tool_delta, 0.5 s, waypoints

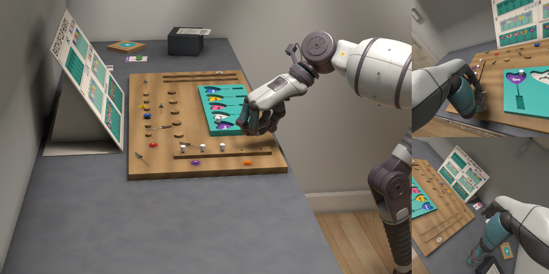R -13 412 2168, 0 100 0, -88 0 -47, 119, tips 21 -14 152, 30 130 154, 6 130 155. L 117 651 1516, -19 97 11, 82 10 56, 0, tips 24 -43 133, 28 -68 136, 9 -55 79. Camera 696, 0 40 92, 100 0 0

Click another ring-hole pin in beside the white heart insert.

R500500500 L486486483502449562500t500496498i500504498m500500499
